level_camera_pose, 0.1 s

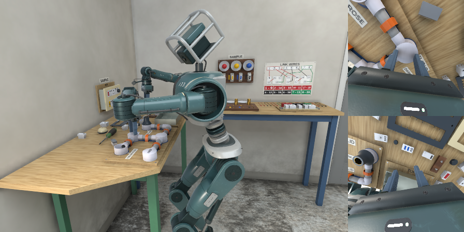R -199 276 1398, -6 100 -2, -37 0 93, 42. L -233 364 1054, 0 100 0, -55 0 83, 42. Base. Camera 1277, -1 26 96, 100 4 0
R450569600494600498463500593042 L442591513500600500445500583042 B500500500

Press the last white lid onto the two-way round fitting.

L442593513500600500445500583042
